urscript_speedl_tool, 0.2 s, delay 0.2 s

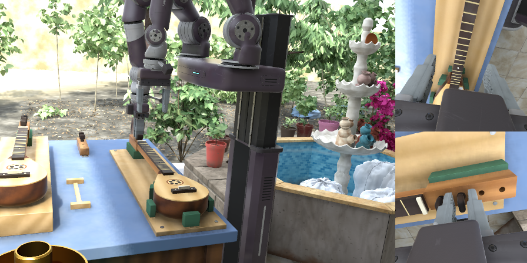R -194 353 1417, 0 100 0, -36 0 93, 21. L -126 215 1217, 0 100 0, 93 0 36, 70. Base. Camera 445, 2 22 97, 100 -8 0

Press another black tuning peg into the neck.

speedl(in_tool([-0.002, -0.003, -0.036, 0.00, 0.00, 0.00]), a=5) # right
rq_move(199) # right
speedl(in_tool([0.000, 0.002, -0.001, 0.00, 0.00, 0.00]), a=5) # left
rq_move(64) # left
set_base([0.000, 0.000, 0.00])
